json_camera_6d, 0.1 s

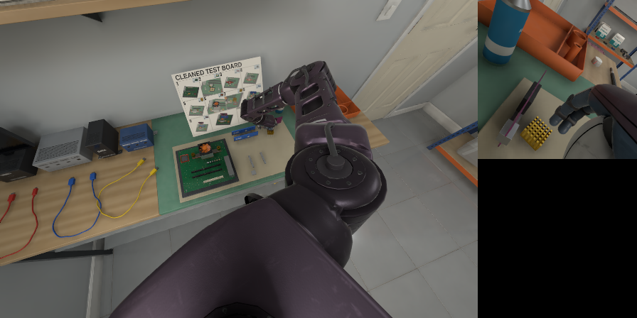R 132 -161 794, 1 33 94, 98 -21 6, 42, tips 13 13 104, 20 67 105, 5 67 106, -8 34 56, -18 33 50. Base. Head -42 62. Camera 702, 0 -47 -88
{"arm": {"position": [0.132, -0.161, 0.794], "rotation": [-0.217, -0.921, 0.324, 0.976, -0.208, 0.064], "gripper": 0.042, "thumb": [0.013, 0.013, 0.104], "index": [0.020, 0.067, 0.105], "middle": [0.005, 0.067, 0.106], "ring": [-0.008, 0.034, 0.056], "little": [-0.018, 0.033, 0.050]}, "base": [0.000, 0.000, 0.000], "head": [-0.732, 1.077]}

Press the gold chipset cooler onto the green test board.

{"arm": {"position": [0.161, -0.168, 0.810], "rotation": [-0.052, -0.898, 0.437, 0.999, -0.050, 0.017], "gripper": 0.042, "thumb": [0.013, 0.012, 0.104], "index": [0.020, 0.066, 0.106], "middle": [0.005, 0.066, 0.105], "ring": [-0.008, 0.034, 0.056], "little": [-0.018, 0.033, 0.050]}, "base": [0.000, 0.000, 0.000], "head": [-0.731, 1.077]}
